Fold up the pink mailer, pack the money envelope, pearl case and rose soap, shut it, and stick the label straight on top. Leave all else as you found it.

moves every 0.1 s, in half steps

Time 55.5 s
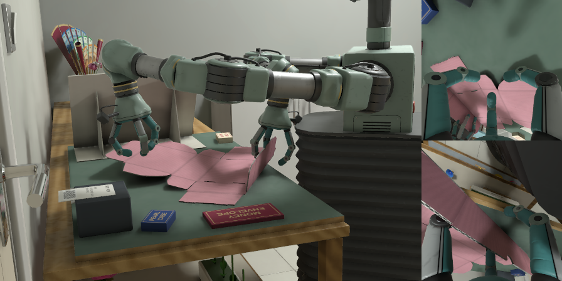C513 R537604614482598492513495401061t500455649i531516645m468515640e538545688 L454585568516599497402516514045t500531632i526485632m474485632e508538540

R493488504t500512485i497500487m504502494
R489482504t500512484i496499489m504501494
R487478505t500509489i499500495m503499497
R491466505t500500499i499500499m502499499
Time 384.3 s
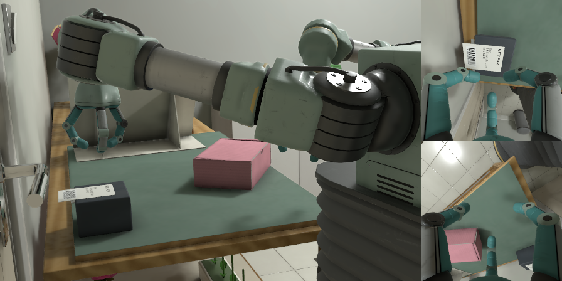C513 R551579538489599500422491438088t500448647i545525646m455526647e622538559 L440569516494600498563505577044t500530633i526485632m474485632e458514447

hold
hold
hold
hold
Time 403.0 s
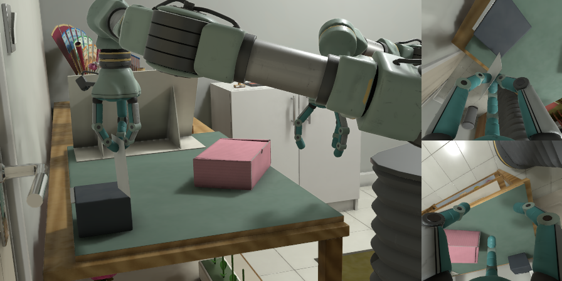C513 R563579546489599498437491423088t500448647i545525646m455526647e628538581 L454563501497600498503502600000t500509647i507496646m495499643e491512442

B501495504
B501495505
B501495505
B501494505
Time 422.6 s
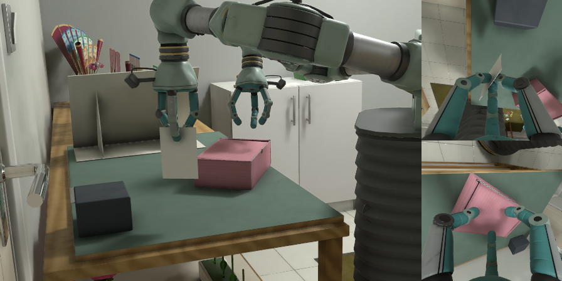C513 R524576616494591459476459412054t500467647i530517646m469518647e586546671 L482562520499600497417500556000t500509647i507496646m495499643e534512472

R435486618454518496500t500503500i498499500m503498500 L549496626503438501500
R454492587467514498500i497498500m504498500 L550494628503438501500
Rt500503499i495497499m505497499 L550496628503438501500
R494496515t500513496i484490494m516491494 L550496628503438501500
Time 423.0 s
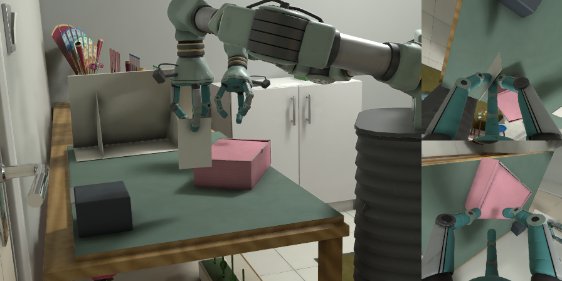C513 R515574631492580441468442425044t500470646i526515646m474515646e587547673 L490562541499600498403499524000t500509647i507496646m495499643e530513484

Rt500503500i498499500m503498500 L549496626503438501500
Rt500496502i505503502m496503502 L548496624502438499500
L547496627502438499500
L547496627502438499500
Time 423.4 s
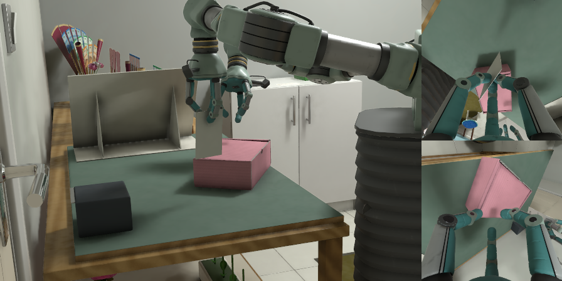C513 R515574632491580441468442425040t500471646i524514646m476514646e588547673 L497562562500600499401500489000t500509647i507496646m495499643e527514499

Rm498501501 L547498627503438501500e497520616
L549496626503438501500
L549496626503438501500
L548496624503438501500
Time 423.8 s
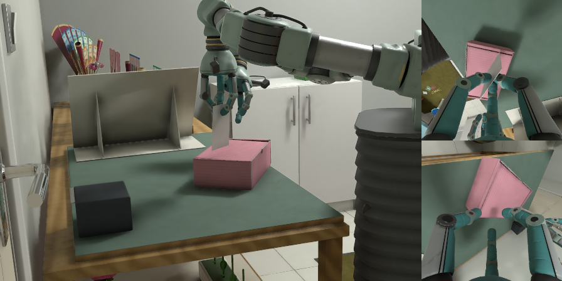C513 R515574632491580441468442425044t500470647i526515646m474515647e588547673 L505562583500600499410500456000t500509647i507496646m495499643e528516518

L547496618500442500500
L535498584500458500500
L520498544
hold
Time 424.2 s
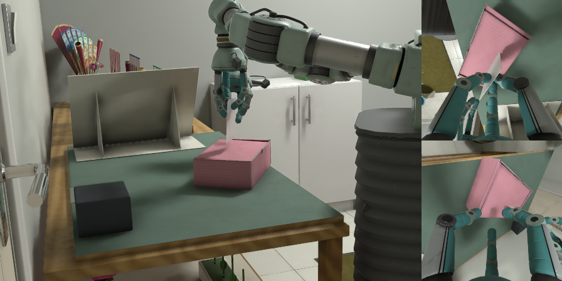C513 R515574632491580441468442425044t500470647i526515646m474515647e588547673 L511561599500600499425499434000t500509647i507496646m495499643e532517533

hold
hold
hold
hold
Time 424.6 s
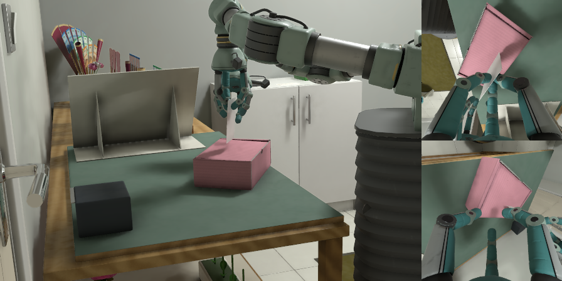C513 R515574632491580441468442425044t500470647i526515646m474515647e588547673 L511562599500600499426500433000t500509647i507496646m495499643e532517533

hold
L502496495
hold
hold
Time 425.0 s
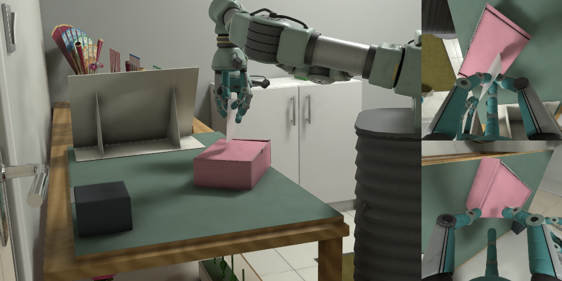C513 R515574632491580441468442425044t500470647i526515646m474515647e588547673 L511561599500600499426500433000t500509647i507496646m495499643e532517533

hold
hold
R477514471 L504502495506500515500
R457528451 L508506493512500530500
R457530451 L510508492517500543500
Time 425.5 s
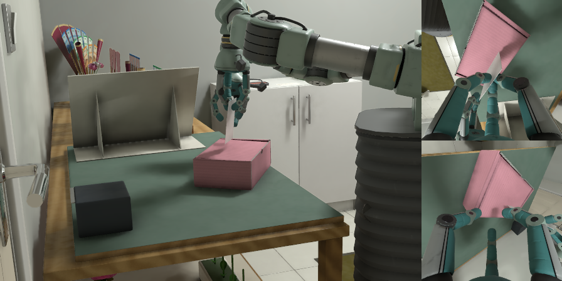C513 R511577628491580441468441425044t500470647i526515646m474515647e585548670 L511562599491600503426495433000t500509647i507496646m495499643e530518530

R474516469 L509508491517500548500
L509512495517500548500
L510516497515500549500
L506524499515500549500e492512473
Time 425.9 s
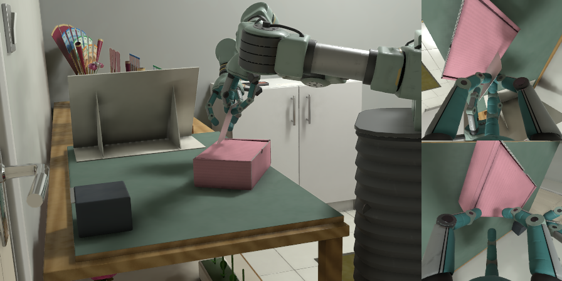C513 R508579625491580441468442425044t500470647i526515646m474515647e582548667 L511564598464592512429481432000t500509647i507496646m495499643e528521523

L505528497513500545500e495498475
L509532495512502534500e498492485
L516534491507502521500e500494491
L522536490504500511500e499500494
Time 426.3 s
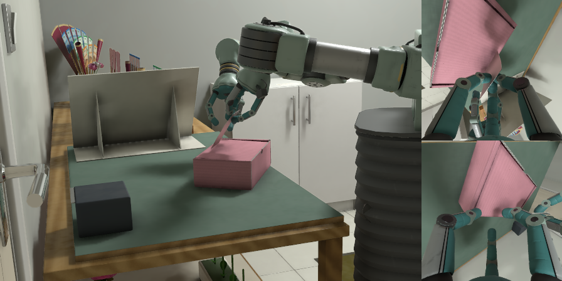C513 R508579625491580441468442425044t500470647i526515646m474515647e582548667 L512570598447583518433472431000t500509647i507496646m495499643e527520519

L525536491503500505500e500502500
L526536490e501500502
L526534490e500506504
L526536490e498514505
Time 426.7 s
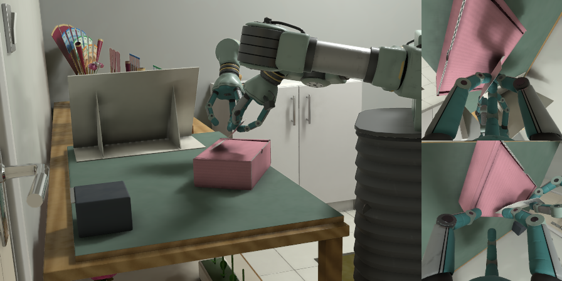C513 R508579625491580441468442425044t500470647i526515646m474515647e582548667 L516576597446582518434472431000t500509647i507496646m495499643e527520519

L523536492
L521538493
R500498491 L518538492e498516505
R491500464 L517540493e500510509
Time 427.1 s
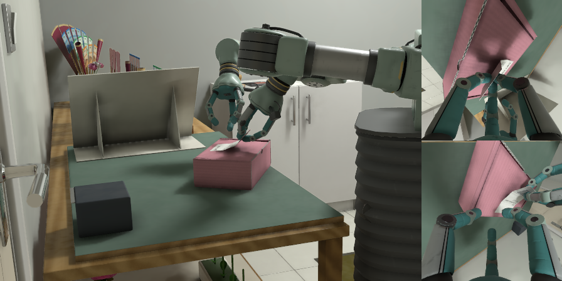C513 R508579625491580441468442425044t500470647i526515646m474515647e582548667 L519583596446582518434472431000t500509647i507496646m495499643e527522520

R482500430 L512538493e500510509
R474500403 L509526495
R471500393 L504514495
R471502393
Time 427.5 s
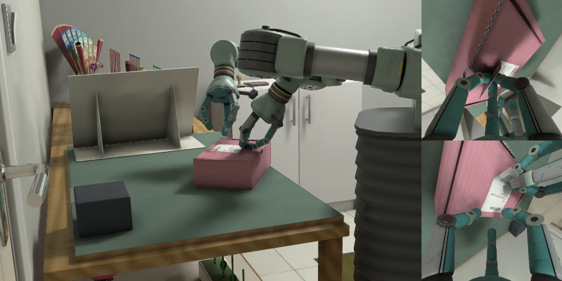C513 R504579610491580441468442425044t500470647i526515646m474515647e577549660 L520587595446582518434472431000t500509647i507496646m495499643e527523521

R474504403
R484512425
R493520449
R500526475
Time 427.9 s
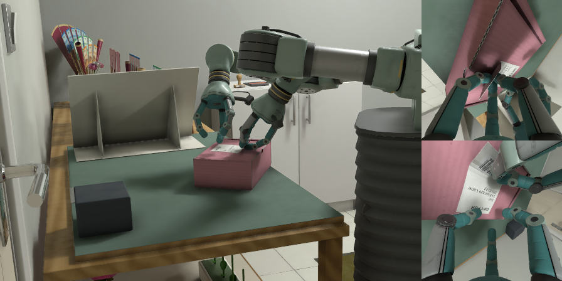C513 R500582599491580441468442425044t500470647i526515646m474515647e572551652 L520587595446582519434472431000t500509647i507495646m495499643e527523521

R502526487
R503524496
R504522498
R504518498
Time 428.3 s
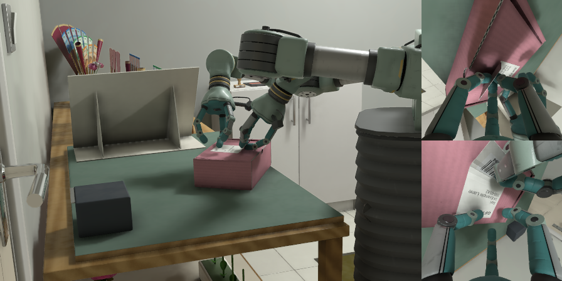C513 R500585598491580441468442425041t500475645i526515646m474515647e572553652 L520587595446582518434472431000t500509647i507495646m495499643e527523521

Rt500495502
Rt500492503
Rt500490504
Rt500489504
Rt500488504
Rt500487504 Lt500508498m494494501
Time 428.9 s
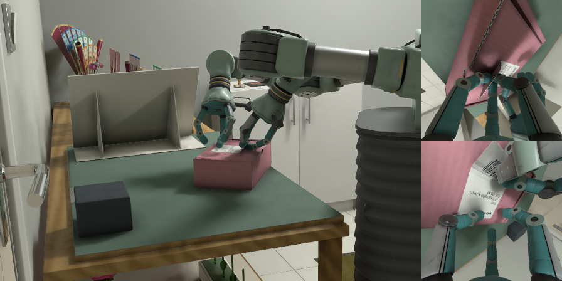C513 R501585598491581441468442425040t500476644i526515646m474515647e572554652 L520587595446582518434472431000t500509647i507496646m495499643e527524521

Rt500485505
Rt500484505 Lt500509499m494493501
Rt500483505 Lt500511500m495491501
Rt500483505 Lt500513501m496490501
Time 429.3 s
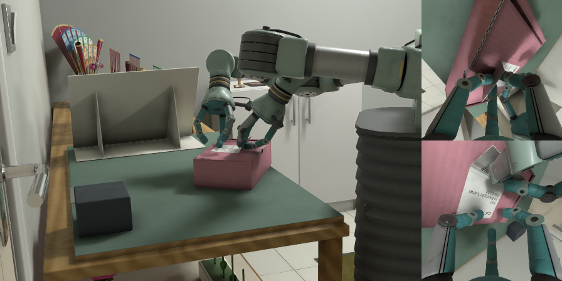C513 R500585598491581441468442425041t500475645i526515646m474515647e572553651 L520588595446582518434472431012t500522645i504497645m486493644e527524521

Rt500482505 Lt500509501m495488501
Rt500481504 Lt500503501m494488501
Rt500481504 Lt500499501m492489502
Rt500480504 Lm488491503
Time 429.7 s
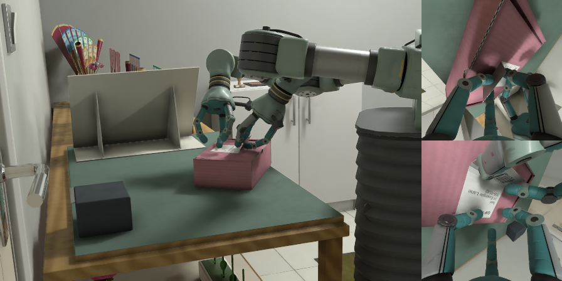C513 R500585598491580441469442425042t500473646i526515646m474515647e572553651 L520588595446582518434472431025t500528647i503498644m477481646e527524521

Rt500480504
Rt500479504 L502496499t500499500m501509500
Lm505510499
Rt500479504 Lm506507499
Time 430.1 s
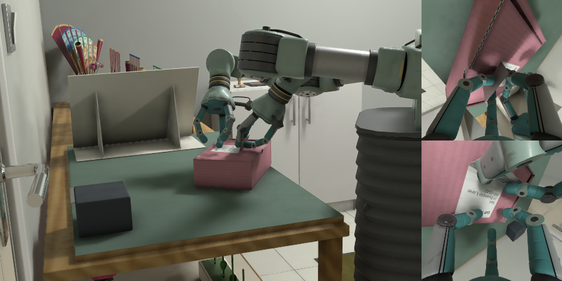C513 R500585598490580441469442425042t500473646i526515646m474515647e572553651 L520588595446582518434472431022t500527647i502499643m475486647e527524521

Rt500479504
hold
Rt500479504 L507496496
L511494496
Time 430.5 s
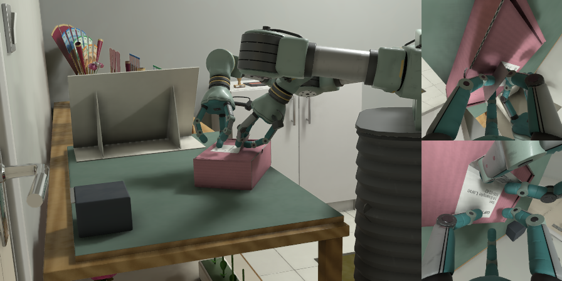C513 R500584598490580441469442425042t500472646i526515646m474515647e572553651 L521587595446582518434472431021t500527647i501499643m477487647e527524521

L517494493
Rt500478504 L519492494
L531490490i495503497
L541486487i493504495
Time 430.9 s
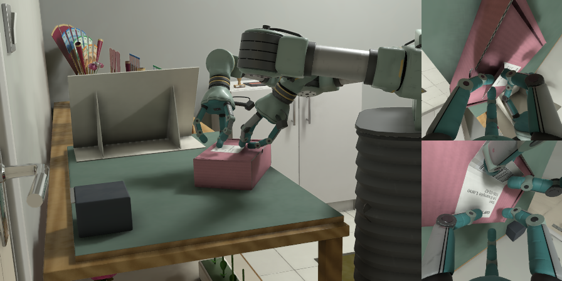C513 R500584598491580441469442425042t500472646i526515646m474515647e572553651 L523587594446582518434472430022t500527647i503498645m477487647e527523521

L550482484i492505494
Rt500478504 L555480483i492505494
L545484487i492505494m503498499
Lt500498499m505497498
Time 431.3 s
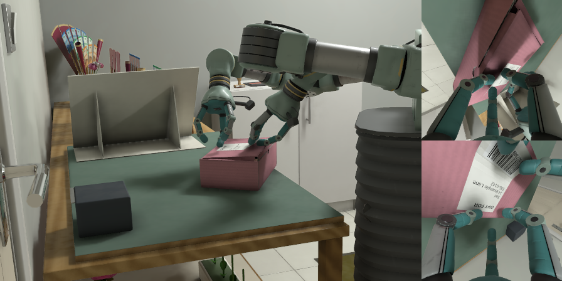C513 R501584598491580441468442425042t500473645i526515646m474515647e572553651 L529585592445582519434472430022t500528647i502499645m475488647e528521522

L518492495t500496498m506496498
Lt500495497m508496497
Lt500494498m510495498
hold
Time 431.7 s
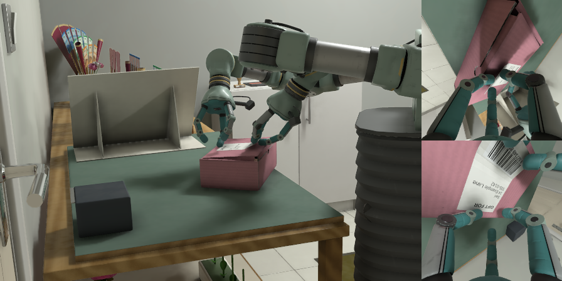C513 R501584598491580441468442425042t500473645i526515646m474515647e572553651 L530585592445582519434472430020t500525645i502499645m476487646e528520523

Rt500477504 L506500499498500496500
L501504502497498495500
R501504502 L498506501492498486500t500505502m500501501
R501478502e494492494 L496506502491500475500t500508503
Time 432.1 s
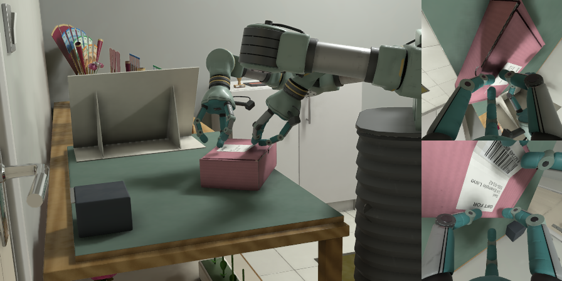C513 R501584597491580441468442425044t500470646i526515646m474515647e572553651 L530586592449584516434473430020t500525646i501500644m476487647e528521523

R508458518e499480507 L498506501487500464500t500510503m500502501
R522450547t500483503e515478531 L498506501486500458500t500507502m502500500
R542454575t500493501e531484556 L500504500485500456500t500502501m505499500
R560462592t500512499e549490576 L500506500486500453500t500495498m508496499
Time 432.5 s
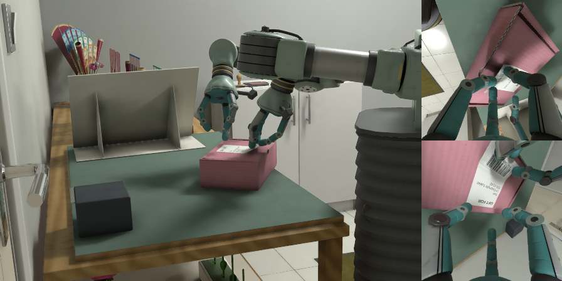C513 R504577605491580441468442425056t500452649i526515646m474515647e574550655 L530587592469595509429484432025t500532649i499501642m475489647e527524521

R572472602t500517498e560496584 L500506500486500453500
R576478604499498498500t500515498 L500506500486500453500t500495498m502497499
R579478605t500508498 L504506498486500453500m503496499
R580478604 L505508497485500456500m504494499
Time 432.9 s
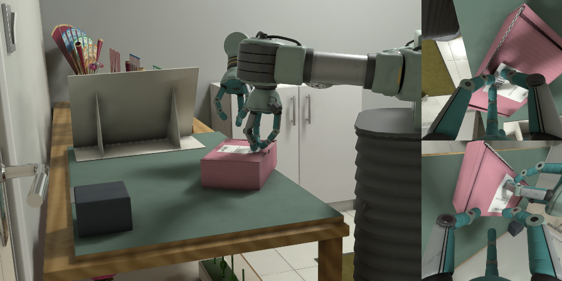C513 R516574622491580441468442425044t500469647i526515646m474515647e585550670 L530588592495600502427498432021t500527646i502499645m476488646e526527521

R567482584 L505510497487502459500t500499501m505493500
R542488552 L504512498489502467500m505494501
R519494522 L504512498493502474500t500500502m504496502
L505514497
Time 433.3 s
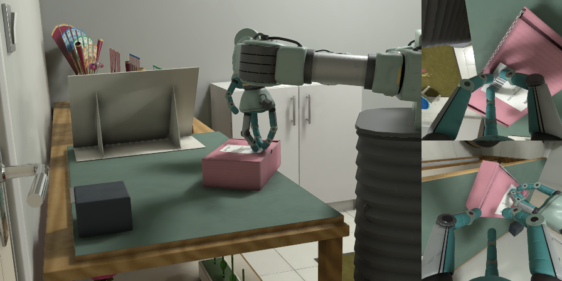C513 R523572631492580441469441425044t500470647i526515646m474515647e593549678 L531588592512599496427506432021t500525646i504498647m479485645e527528524

Lt500502502m497503502
Lm496504502
Lt500503501m495505502
Lt500503501m494505501
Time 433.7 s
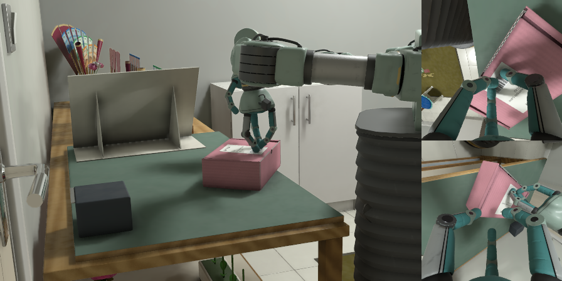C513 R523572632492580441468442425044t500470647i526515646m474515647e593548678 L531588592514599495426507433022t500527647i495503639m478487647e527528524

Lm493504501
Lm491502501
R500498496 Lt500500501m491500501
R499498494 Lt500499501m492497502
Lt500498500m493494502
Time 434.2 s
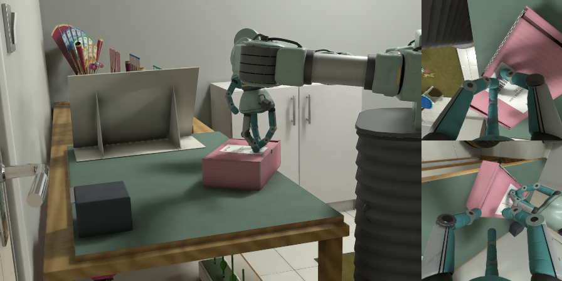C513 R523572631492580441468442425044t500470647i526515646m474515647e593548677 L531588592514599495426507433024t500526647i495503639m476489646e527528524

hold
hold
Lt500501501m502498501
Lt500502501m503497502
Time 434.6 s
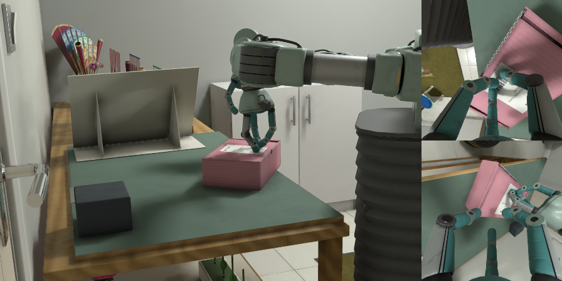C513 R523572631492580441468442425044t500470647i526515646m474515647e593548677 L531588592514599496427507433023t500525646i495503639m476488646e527529524

L504510498t500503501m505495502
L502496499m505494502
L494480501m502494502
L478474505501500502500m497496502
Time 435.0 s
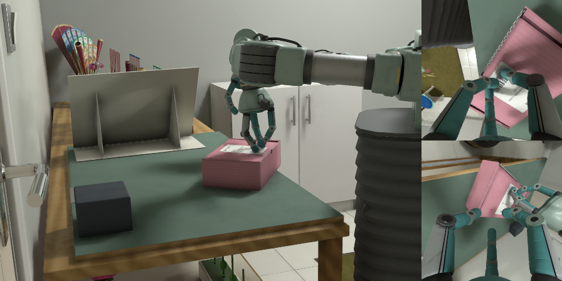C513 R523572631492580441468442425044t500470647i526515646m474515647e593548677 L531588592515599495427508433023t500527647i495503639m481483648e527528525

R501496497 L462476510m495501500
L448484513501500506500t500499500m496504499
L442494516501500506500
L454504512m500503499
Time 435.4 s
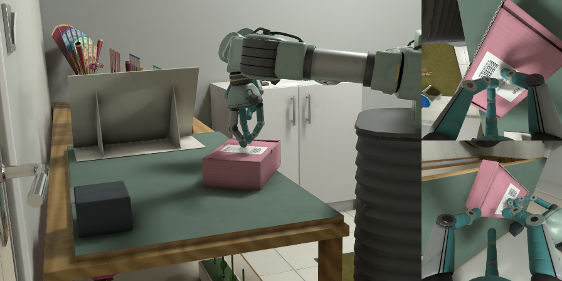C513 R523572631492580441468442425044t500470647i526515646m474515647e593548677 L522585595513599496426506433024t500527647i495503639m477486647e528525527

L472514507
L489520501
L499520498
L501520497
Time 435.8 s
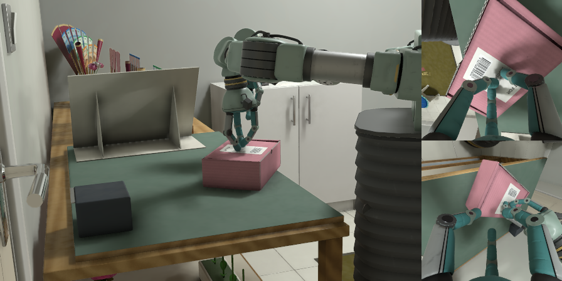C513 R523572631492580441468442425044t500470647i526515646m474515647e593548677 L520588596512599496426506433024t500527647i495503639m477487647e528527529

L503518496
Lt500499500m499500500
L503518496t500499499
Lt500498499
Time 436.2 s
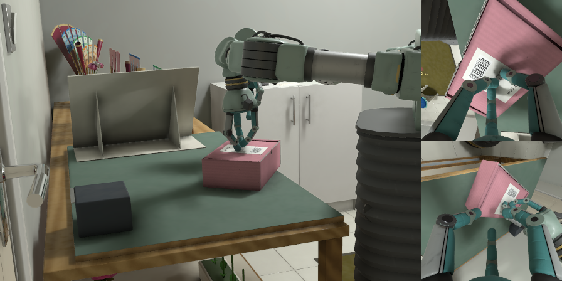C513 R523572631492580441468442425044t500470647i526515646m474515647e593548677 L519588596511599496426505432023t500526646i495503639m478486646e528527529

L503512496m498501501
L503486496m497502502
L503460496t500499502m496502503
L503456496t500502501m499500501
Lt500502501
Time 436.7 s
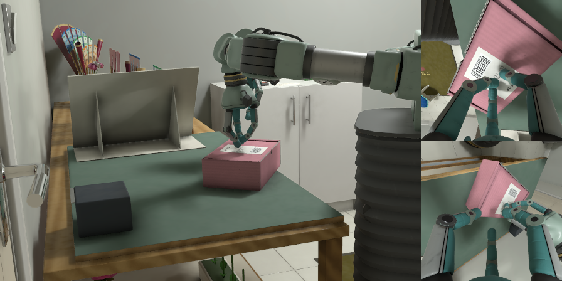C513 R522572631492580441468442425044t500470647i526515646m474515647e593548677 L519584596511599496426506433024t500525647i495503639m475488648e529524529

Lm502499499
hold
L501496497
hold
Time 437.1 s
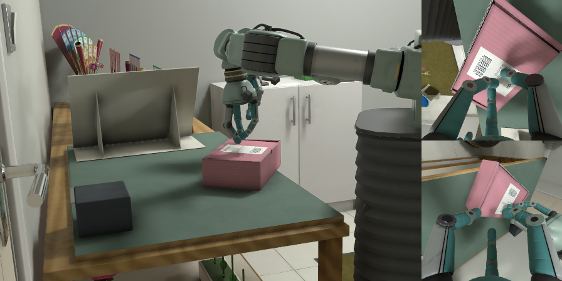C513 R523572631492580441468442425044t500470647i526515646m474515647e593548677 L520583596512599496426506433024t500527647i495503639m477487647e529523529

hold
R507488501t500496500i504502501m496502500 L495486471502500504500t500504496i511493502m493496493
R513478502t500487500i511507501m489506500 L489474442504500507500t500519500i539478508m484490500
R516468505t500480500i518510500m482510500 L481464417503500510500t500527501i545474508m477487502
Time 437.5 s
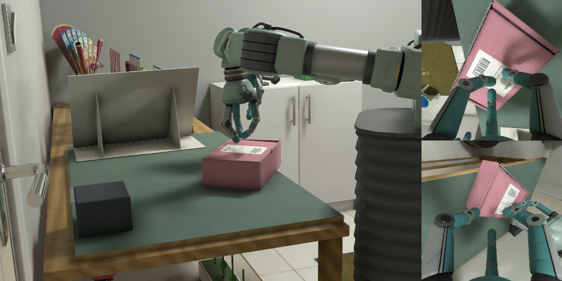C513 R523571632492580441468442425053t500465647i530517647m470517647e593548678 L519581593510599496426505433033t500533645i507496643m471483644e528522525

R518466504t500476500i522513500m478512500 L481460408503500510500t500529501i545474504m475486503
R518466504t500480500i518511500m482511500 L481460408503500510500i530483500
R517466506 L480460410503500510500i517490499
R517468506i505503499m495503499 L480460410503500510500t500503500
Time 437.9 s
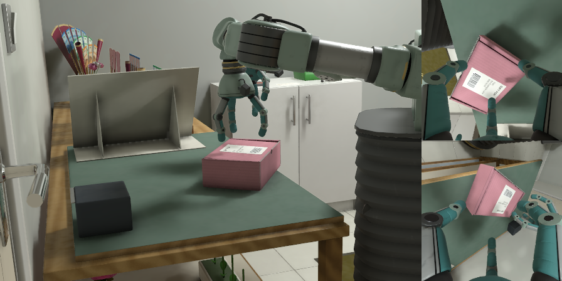C513 R526566633492580441468442425104t500439647i552530647m448530647e595545679 L515575578504600499426502433104t500561646i551471647m447470647e527518509

R517468506 L480462410503500510500m499499500
R516468505 L480462410503500510500
R516468505 L480464415503500510500
R513476502 L487472439
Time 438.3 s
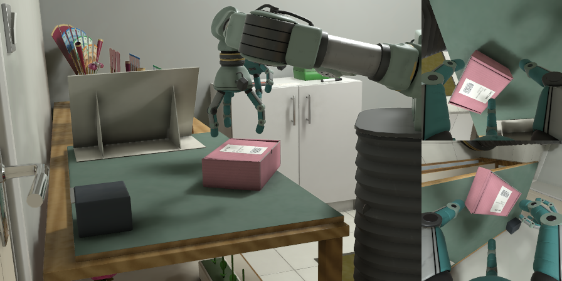C513 R528561634492580441468442425108t500438647i553531646m447531646e596542681 L511569564499600501426499433108t500562646i553469647m446469647e528514494

hold
hold
hold
L502498499
